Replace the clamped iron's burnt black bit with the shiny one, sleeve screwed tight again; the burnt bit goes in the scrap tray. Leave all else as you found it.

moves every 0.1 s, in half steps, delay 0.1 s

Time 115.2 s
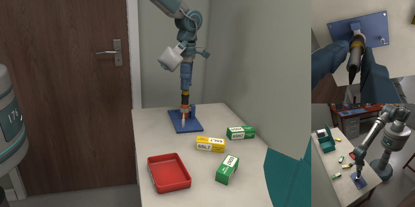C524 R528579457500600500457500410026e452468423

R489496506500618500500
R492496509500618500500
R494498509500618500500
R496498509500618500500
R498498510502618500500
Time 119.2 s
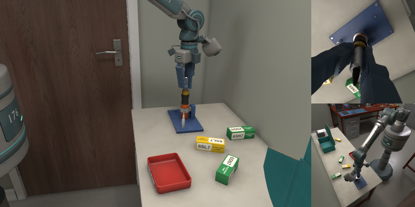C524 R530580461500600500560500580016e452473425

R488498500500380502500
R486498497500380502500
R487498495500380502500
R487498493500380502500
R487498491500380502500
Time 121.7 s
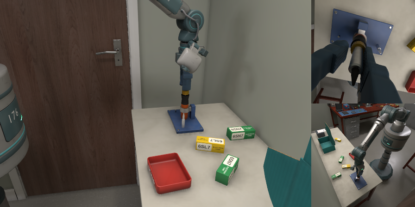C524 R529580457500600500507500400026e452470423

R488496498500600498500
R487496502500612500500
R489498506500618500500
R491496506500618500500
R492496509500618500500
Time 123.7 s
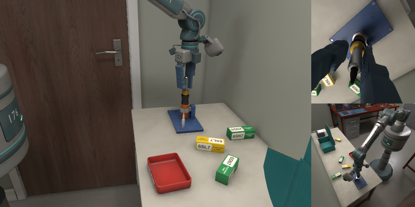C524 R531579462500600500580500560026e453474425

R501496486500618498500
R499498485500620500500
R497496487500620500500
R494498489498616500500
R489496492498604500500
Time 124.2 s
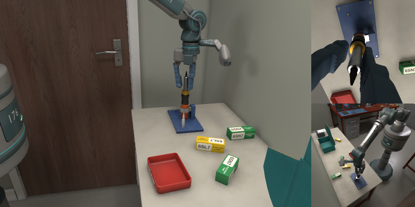C524 R532580459500600501591500459026e453473424

R489496494500586500500
R493496496500550500500
R495498497500518500500
R496498499
hold
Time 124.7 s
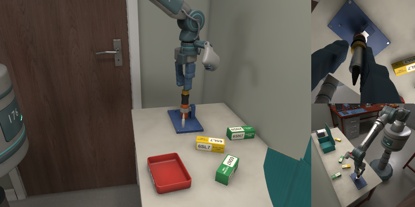C524 R530580458500600500559500420026e452471424

R498496498500498500474
R498498498500494500500
R498498500500486500500
R498498502500460500500
R500498502500430500500
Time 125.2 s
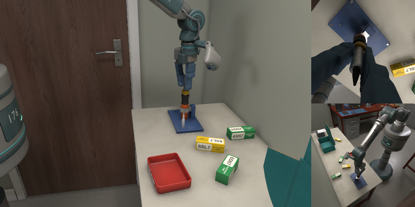C524 R530579458500600500566500425016e452471424

R501498504500404500500
R501498504500388500500
R499498506500380500500
R497498505500380500500
R495498505500380500500
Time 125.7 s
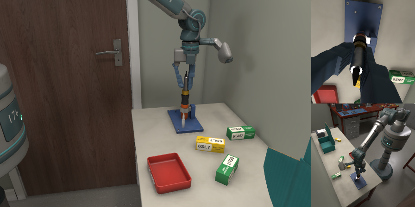C524 R531579460500600500600500507016e453473424

R493496505500380500500
R491496504500380500500
R489496502500380500500
R489496502500380500500
R488496500500380500500
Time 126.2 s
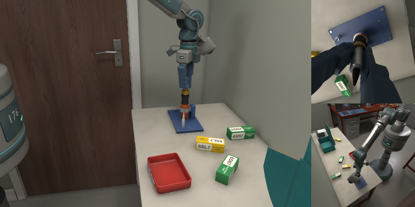C524 R530579462500600500541500591016e452473426

R488496498500380502500
R489496496500380502500
R489496494500382502500
R489496492500382502500
R490496490500380502500
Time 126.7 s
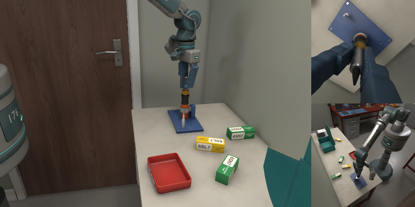C524 R528579462501600500440500580016e451470426

R492496488500380502500
R494496489500380502500
R496496489498380502500
R498496487498380502500
R498496487498380502500
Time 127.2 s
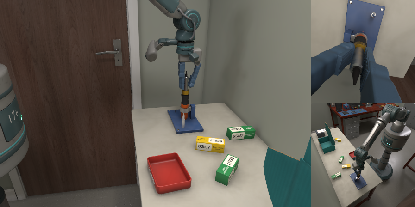C524 R527579460500600501401501484016e451468425

R500496490498380500500
R502496490498380500500
R504496493498380500500
R506496493498382500500
R505496495498394500500
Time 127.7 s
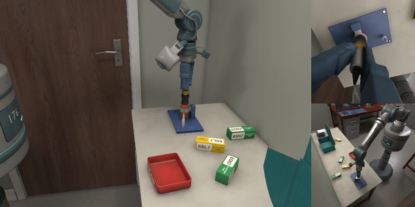C524 R528579458500600501467501406016e452468424

R503496496498414500500
R501496496498450500500
R498496498498480500500
hold
hold
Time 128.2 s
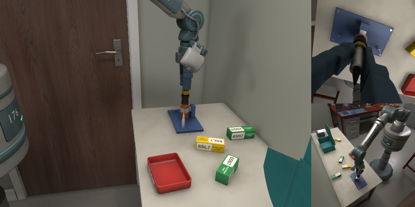C524 R529579458500600501518501402016e452470423

R497496495498510500510
R495496495498524500500
R493496493498550500500
R491496494500576500500
R488498498500598500500
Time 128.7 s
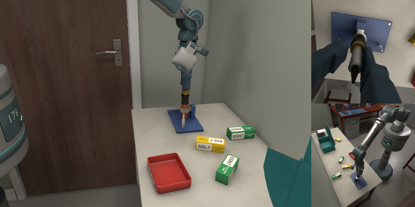C524 R529579457500600500493500400026e452469423

R487498502500608500500
R489498504500612500500
R491496506500614500500
R493496507500614500500
R492498509500614500500
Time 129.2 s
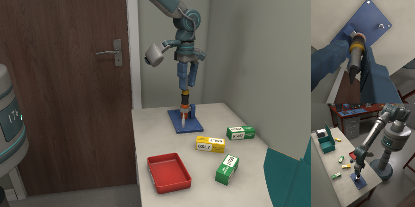C524 R527579458500600500413500450026e451467424

R496498509500614500500
R498498510500614500500
R500496508500614500500
R503496507500612498500
R505496507500612498500
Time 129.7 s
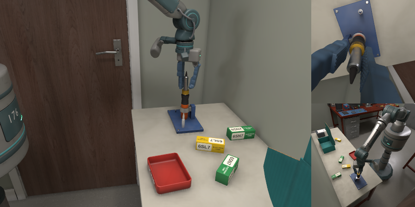C524 R526579461500600499412500548026e451469426

R507498506502614498500
R507498504502614498500
R508496500500612498500
R507496495500602500500
R506498493500584500500
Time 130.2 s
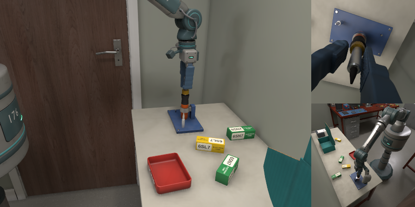C524 R529579463500600500494500600026e451472426

R502498492500550498500
hold
R496496497500502498500
hold
R496496497500498500474
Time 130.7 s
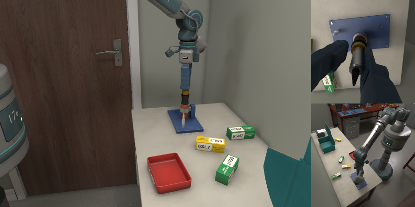C524 R530579462500600500525500597026e452472426

R497496495500494500500
R497496495500484500500
R495496495500460500500
R493496496500432500500
R491496496500406502500
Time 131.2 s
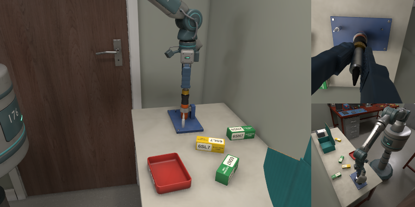C524 R529579462500600500505500600016e452472426

R491496494500390502500
R491496492500384502500
R491496492500384502500
R494496491500384502500
R494496491500384502500
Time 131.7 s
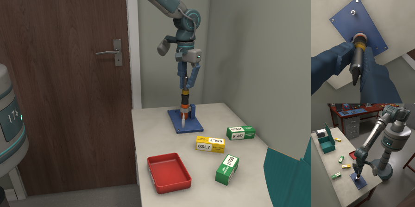C524 R527579461500600500419500559016e451469425

R496496489500384502500
R496496489500386502500
R498496489498384502500
R500496490498384502500
R502496490498384500500
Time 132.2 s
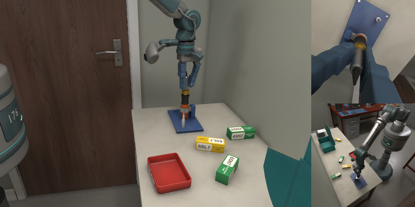C524 R527579459500600501408500460016e451468424

R502498492498384500500
R504498493500384500500
R505498495500386500500
R503498495500398500500
R503496496500416500500
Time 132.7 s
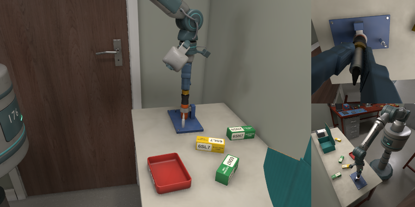C524 R529579458500600500487500401016e452469424

R501494496500448500500
R498490498
hold
hold
hold
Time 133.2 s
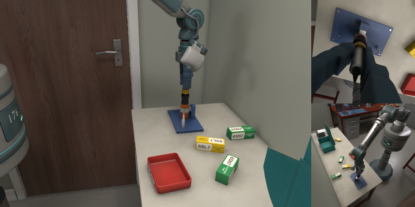C524 R529578458500600500518500402016e452469423

hold
R498476498
R498454498
R498434498
R496430497
R498428498
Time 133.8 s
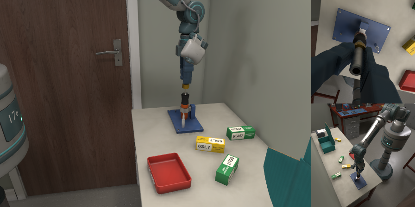C524 R529571458500600500518500402016e451465423

R498430498
R498436498
R498442498
R498464500
hold
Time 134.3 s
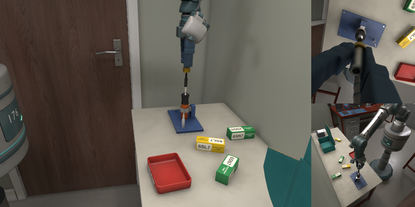C524 R529555458500600500518500402016e448456421

hold
R498498498
R496494497500504500500
R491486504500528500500
R485480513500556500500
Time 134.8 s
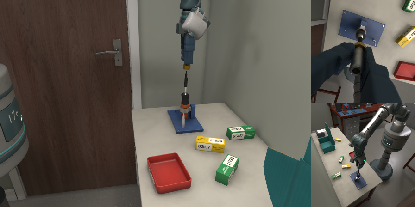C524 R529553458500600500517500401016e447456421

R475482532500582500500
R466492548500596500500
R462504556500604500500
R465512552500608500500
R471528541500608500500
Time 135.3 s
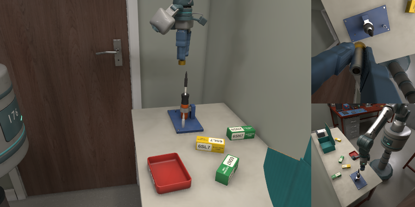C524 R523551467500600500448500415016e444453426

R479546532502608500500
R488570518502608500500
R494586511502606500500
R495602505500596500500
R497608504500580498500
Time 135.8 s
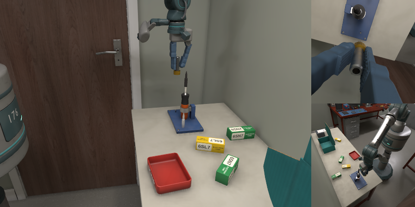C524 R519566475499600500400499495016e445461432

R498616500502546498500
R496620497502518498500
R497616495
R496602497
R498574498
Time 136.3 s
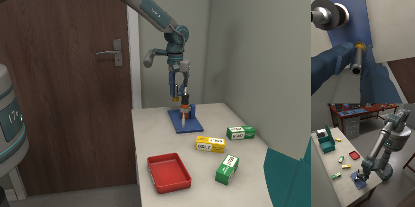C524 R519597476499600500406499533016e449482435

R498546498
R498518498
hold
hold
hold
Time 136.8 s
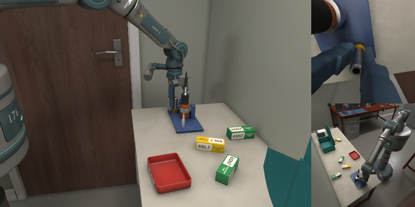C524 R519609476500600500405500532016e450492435

R499496496500500500513
hold
hold
hold
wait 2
R496482499
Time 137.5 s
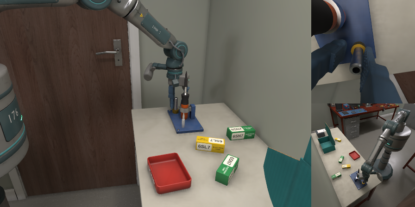C524 R519609476500600500405500532029e450492435

R492454500
R492418500
R494388499
R496370497500502500500
R498364498500506500500
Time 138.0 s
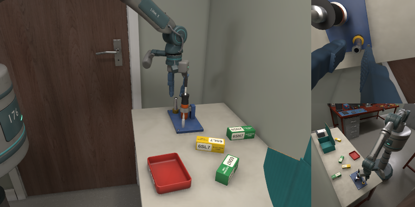C524 R518591476500600500405500532029e449479435

R498366500500520500500
R502368502500542502500
R508388491500562502500
R520418471500572502500
R533454448500578500500
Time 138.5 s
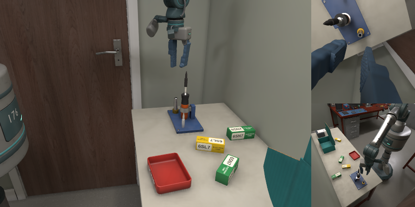C524 R519560476500600500422500562029e443459432

R543482431500580500500
R540512435500576500500
R525542456500562500500
R510562480500550500500
R504570493498542498500
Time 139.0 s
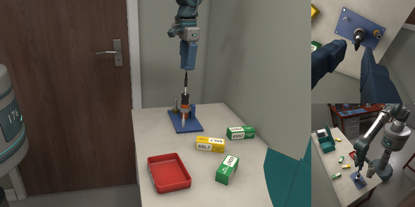C524 R528562463499600500474500597029e448460425

R501562494498532498500
R500546492500516498500
R498526491500506498500
R497510493
hold
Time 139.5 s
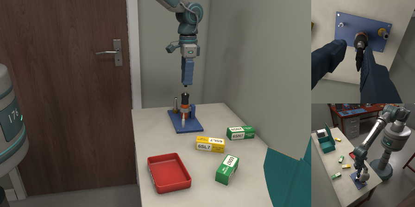C524 R529574461500600500494500600029e451468425

hold
R498496498500500500471
hold
hold
hold
hold
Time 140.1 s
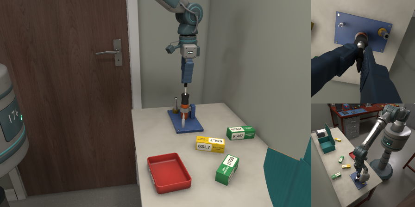C524 R529574461500600500494500600011e451468425

hold
R496492497
R496468497
R496442497
R496424491500502498500
R494428478500508498500
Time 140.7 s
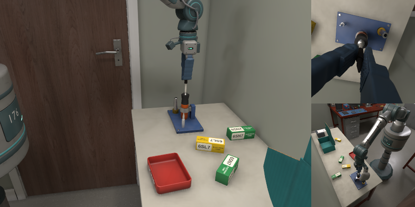C524 R529569461500600500494500600011e450465425

R492458451501518494500
R485496423500530488500
R479528394497540483500
R474540374496548479500
R474546366494552478500
